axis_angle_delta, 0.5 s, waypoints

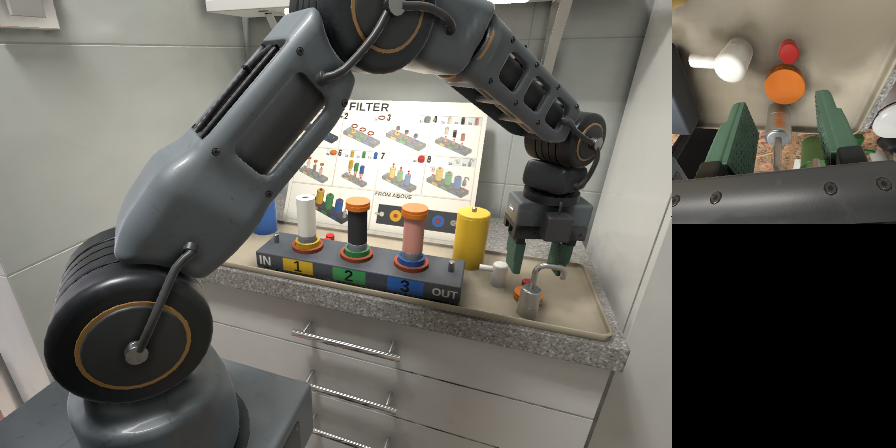R 450 -355 71, 1 1 -100, 25 -97 0, 50. Camera -133 -261 364, 85 33 -40, 36 -93 -2

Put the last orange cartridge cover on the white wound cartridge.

position: 0.0 0.0 -3.1; rotation: -0.68 0.15 0.71 0.7
